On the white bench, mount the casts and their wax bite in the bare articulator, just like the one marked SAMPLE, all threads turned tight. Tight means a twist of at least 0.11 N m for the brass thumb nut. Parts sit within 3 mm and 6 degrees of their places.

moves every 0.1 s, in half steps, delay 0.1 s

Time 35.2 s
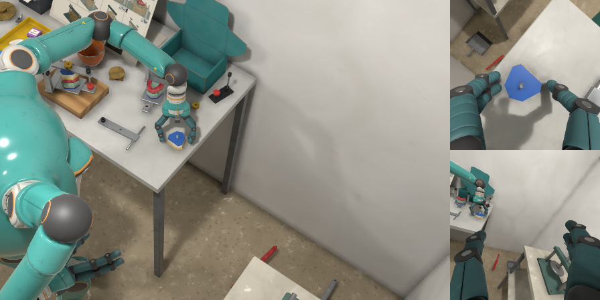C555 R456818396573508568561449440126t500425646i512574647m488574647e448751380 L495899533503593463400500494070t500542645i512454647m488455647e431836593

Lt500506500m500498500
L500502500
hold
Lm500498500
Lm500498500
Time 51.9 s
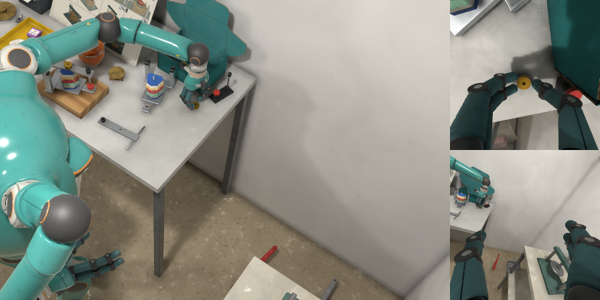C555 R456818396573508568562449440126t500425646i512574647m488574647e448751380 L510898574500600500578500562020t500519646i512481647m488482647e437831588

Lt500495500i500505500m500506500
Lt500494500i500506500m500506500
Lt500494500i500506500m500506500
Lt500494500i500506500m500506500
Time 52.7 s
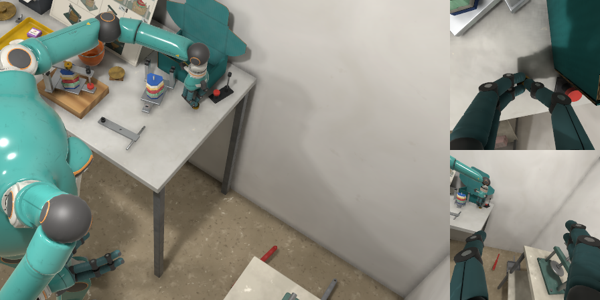C555 R456818396573508568562449440126t500425646i512574647m488574647e448751380 L510898574500600500578500562000t500507645i512493647m488494647e437831588

L500476500t500489495i500509497m500509497
L500470500t500493497i500506498m500506498
L500474500t500499500i500501500m500501500
L500484500
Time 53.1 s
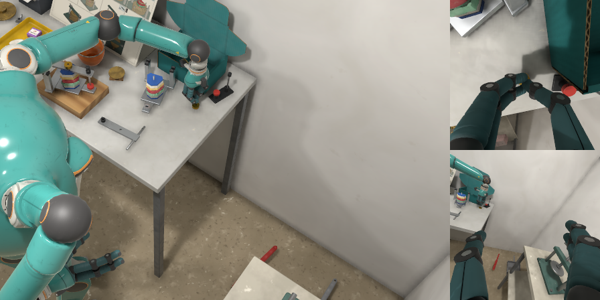C555 R456818396573508568561449440126t500425646i512574647m488574647e448751380 L510893574501600500578500562000t500504644i512496646m488496646e437829589

hold
hold
hold
L500488500t500500499i500499500m500499500
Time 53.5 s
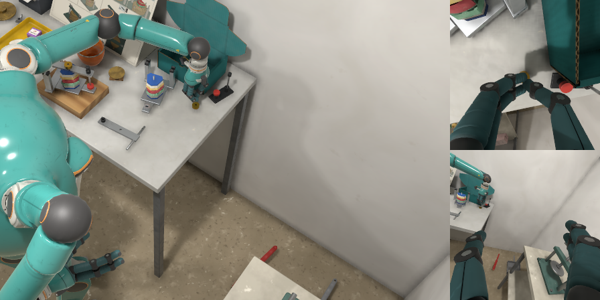C555 R456818396573508568562449440126t500425646i512574647m488574647e448751380 L510892574500600500578500562000t500505645i512495646m488496646e437828589

L500480500t500510501i500490501m500490501
L500484500t500520501i500483501m500480501
L500496500t500523500i500478500m500478500
L500502500t500517500
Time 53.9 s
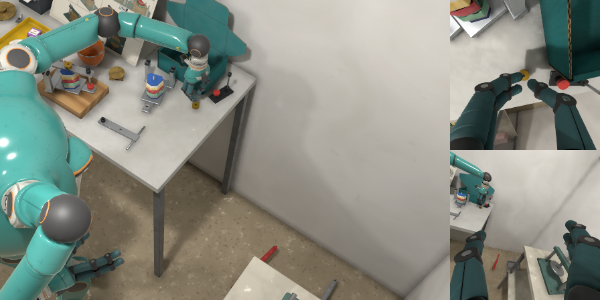C555 R456818396573508568561449440126t500425646i512574647m488574647e448751380 L510889574500600500578500562022t500521646i512482647m488481647e437827589

hold
L500502500t500503500i500496500
hold
hold
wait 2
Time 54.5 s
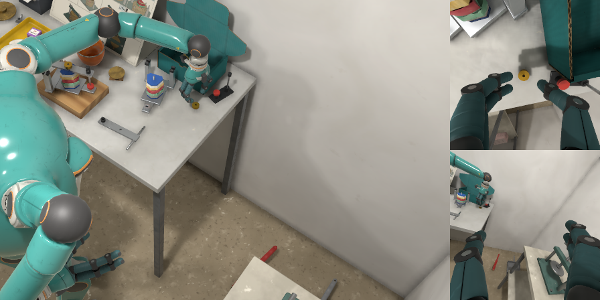C555 R456818396573508568562449440126t500425646i512574647m488574647e448751380 L510889574500600500578500562040t500529645i512472646m488472646e437827589

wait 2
L516490499495488497500
L533480500492474494500
L547480513491464491500
L552490526492460490500
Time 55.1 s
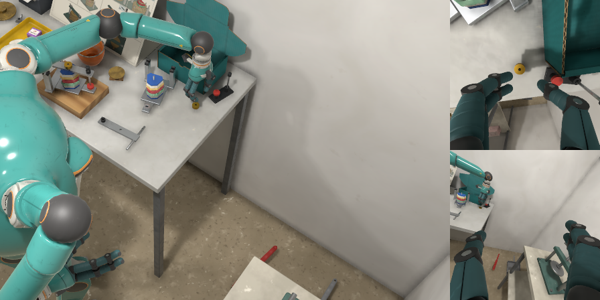C555 R456818396573508568561449440126t500425646i512574647m488574647e448751380 L516886575504600496567501574040t500529645i512472646m488472646e440826586

L551498537491458487500
L545506541491458485500
L533512537494464489500
L521514527497474492500
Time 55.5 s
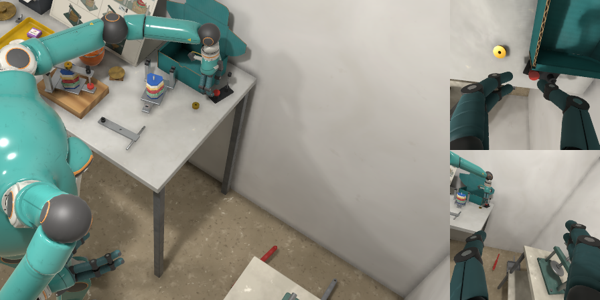C555 R456818396573508568562449440126t500425646i512574647m488574647e448751380 L526887583515599492542501591040t500529645i512472646m488472646e443827582

L511510514498486495500
hold
hold
hold
L500502500
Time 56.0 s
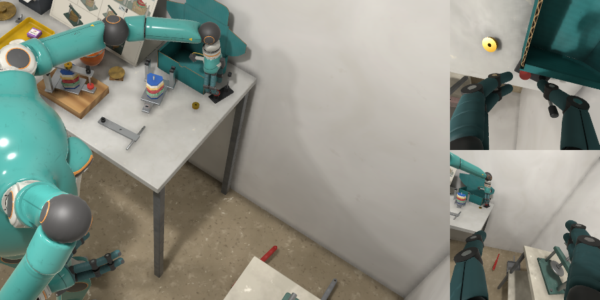C555 R456818396573508568561449440126t500425646i512574647m488574647e448751380 L528888584517598492536501593040t500529645i512472646m488472646e443828582

hold
hold
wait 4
L504518500503502499500t500499500i500501500
L509536500t500496499i500503499m500503499
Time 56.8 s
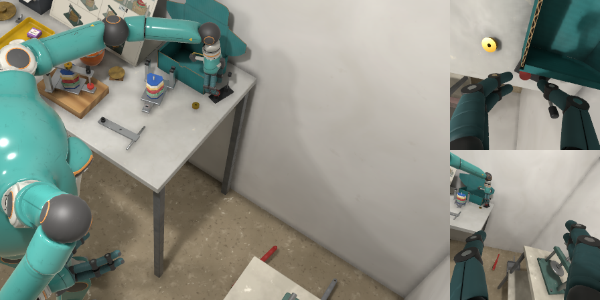C555 R456818396573508568561449440126t500425646i512574647m488574647e448751380 L528889584518598493536501593040t500529645i512472646m488472646e444829582

L507542499t500497500i500503500m500503500
L504534500i500502500m500502500
L502522501t500494499i500504500m500504500
Lt500499500i500500501m500500501
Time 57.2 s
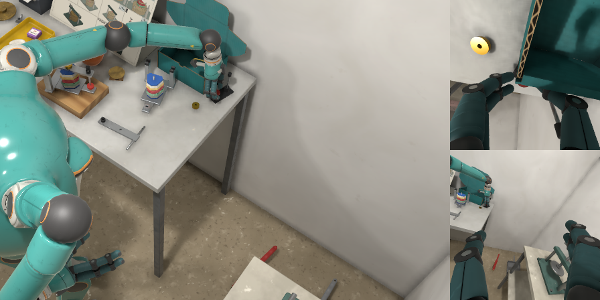C555 R456818396573508568562449440126t500425646i512574647m488574647e448751380 L529897584518598493537500593034t500526645i512475646m488474646e445832579

Lt500495499i500503499m500504499
Lt500501500i500499500m500499500
Lt500498501i500504500m500504500
Lt500497501i500504501m500504501
hold
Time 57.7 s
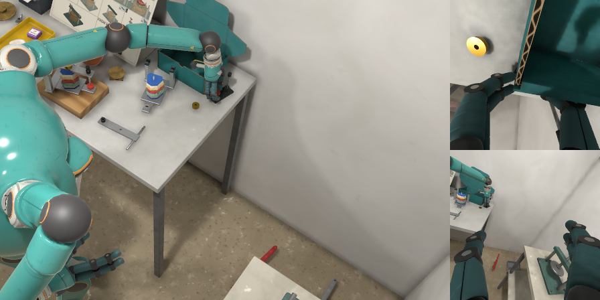C555 R456818396573508568562449440126t500425646i512574647m488574647e448751380 L529897584518598493537500593028t500523645i512477646m488477646e445832579

Lt500495500i500505500m500505500
Lt500495500i500506500m500506500
Lt500495500i500506500m500506500
Lt500500499i500501500m500505500
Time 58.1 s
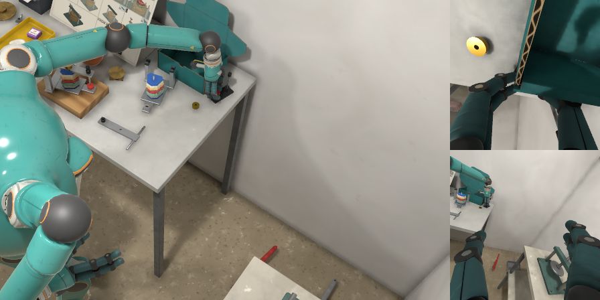C555 R456818396573508568562449440126t500425646i512574647m488574647e448751380 L529897584518598493537500593018t500518646i512482647m488483647e445832579

Lt500501499i500500499m500506499
Lt500497499i500503499m500501499
Lt500492498i500507498m500503499
Lt500489497i500509498m500504498
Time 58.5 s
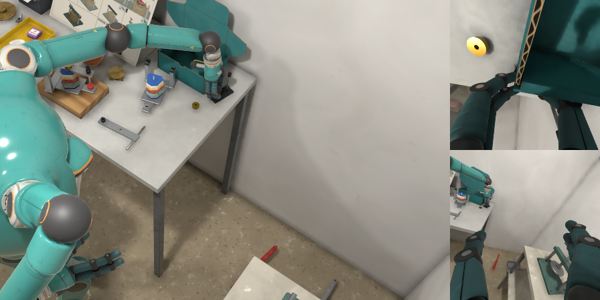C555 R456818396573508568562449440126t500425646i512574647m488574647e448751380 L529897584518598493537500593017t500518645i512482647m488486647e445832579

Lm500505498
L500498500m500506498
L500488500i500509497
L500476500
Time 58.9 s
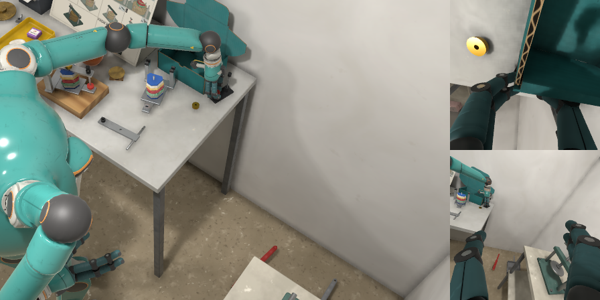C555 R456818396573508568562449440126t500425646i512574647m488574647e448751380 L529897584518598493537500593015t500516645i512483647m488486646e445832579

L500470500
L500474500t500491497
L500484500m500506498
L500494500
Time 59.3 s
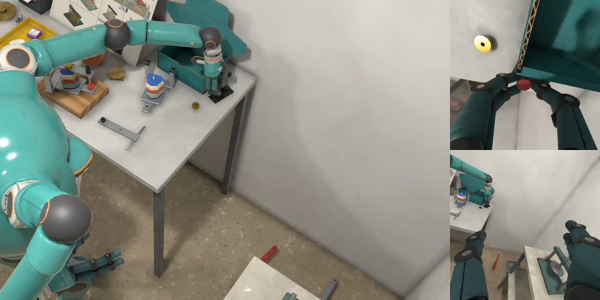C555 R456818396573508568561449440126t500425646i512574647m488574647e448751380 L529891584518598493537500593015t500516645i512483647m488486646e445829580

Lt500490497i500510497
hold
L497498497t500490496
L486492474m500507498
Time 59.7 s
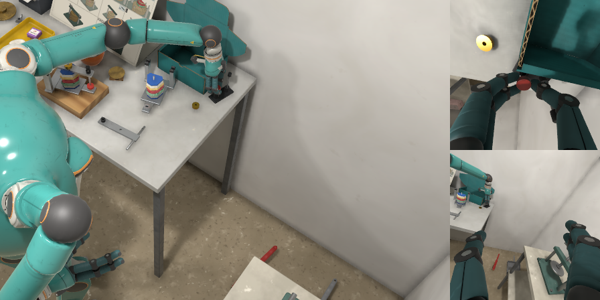C555 R456818396573508568562449440126t500425646i512574647m488574647e448751380 L529891584518598493537500593015t500516646i512483647m488486646e445829581

L469486448i500510496
L452480427500506500500t500489496i500511496m500507497
L437478418500514500500
L424478416499522502500m500507497
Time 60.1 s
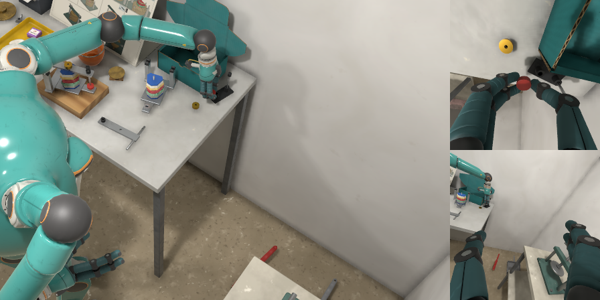C555 R456818396573508568562449440126t500425646i512574647m488574647e448751380 L521887572518598493540499592014t500516646i512483647m488487646e436828590

L415480426499528502500
L406486441499536502500
L397492457499542502500
L391504478499550502500
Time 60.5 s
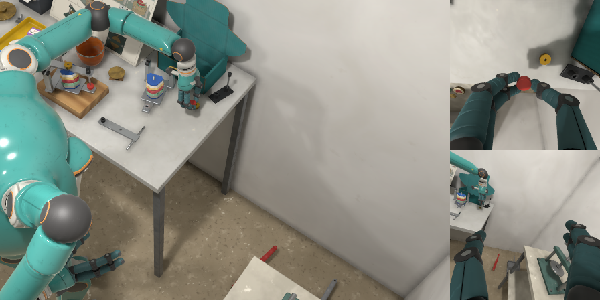C555 R456818396573508568562449440126t500425646i512574647m488574647e448751380 L502883558516598490559499580014t500516646i512483647m488487646e425827599

L393514499501554503500
L400526516501554503500
L409534524499552502500
L428538522499544502500
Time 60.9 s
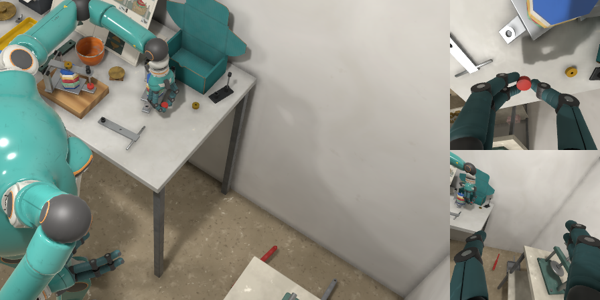C555 R456818396573508568562449440126t500425646i512574647m488574647e448751380 L479887558510598486585498552014t500516646i512483647m488487646e409826607

L451534515501532503500
L475522506501518503500
L492510503
hold
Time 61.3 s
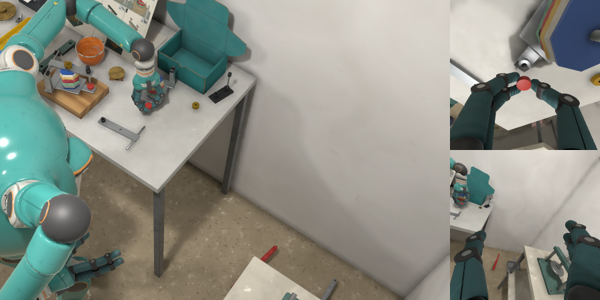C555 R456818396573508568562449440126t500425646i512574647m488574647e448751380 L470893561507599484594499534014t500516646i512483647m488487646e404826609

hold
hold
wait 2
L498502508
L494504517498500499500
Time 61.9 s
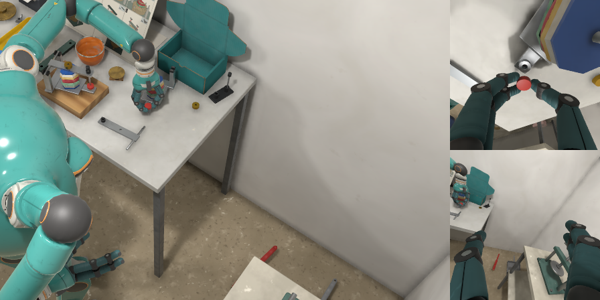C555 R456818396573508568562449440126t500425646i512574647m488574647e448751380 L470893562506599484594499534014t500516646i512483647m488487646e403826609

L493506521
L492506518
L495504511500502500500
L498504504
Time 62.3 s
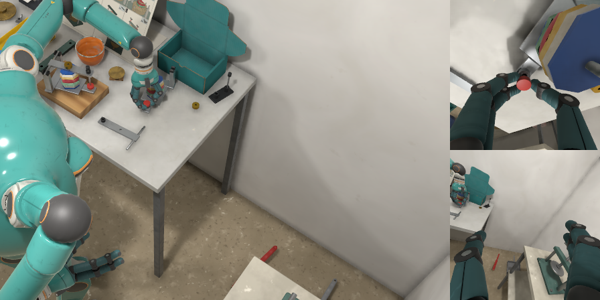C555 R456818396573508568561449440126t500425646i512574647m488574647e448751380 L469894565507598483594499533014t500516646i512483647m488487646e400826610

L500508500
L500510500
L500512500
L500512500
